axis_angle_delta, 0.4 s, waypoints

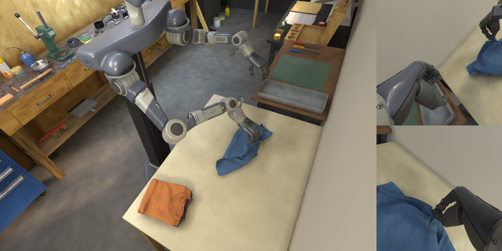R 589 38 914, 9 0 -100, 100 0 9, 0, tips 13 40 124, 21 47 125, 8 51 125, -12 47 121, -28 49 109. L 487 350 1043, 20 -6 -98, -93 29 -21, 42, tips 15 -18 124, 21 -75 125, 4 -76 125, -13 -76 122, -27 -78 109. Base. Camera 759 -703 1859, -40 53 -75, 85 51 -10

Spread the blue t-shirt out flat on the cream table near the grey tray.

right position: -1.9 -1.0 4.0; rotation: 0.02 -0.39 0.92 3.6; thumb: 0.8 4.0 -2.3; index: -0.3 -2.1 -1.2; middle: -0.3 -1.1 -0.6; ring: 0.0 0.0 0.0; little: 0.0 0.0 0.0
left position: 0.0 0.0 0.0; thumb: 0.0 0.1 0.0; index: 0.0 0.0 0.0; middle: 0.1 0.0 0.0; ring: 0.0 0.0 0.0; little: 0.0 0.0 0.0
base: 0.0 0.0 0.0
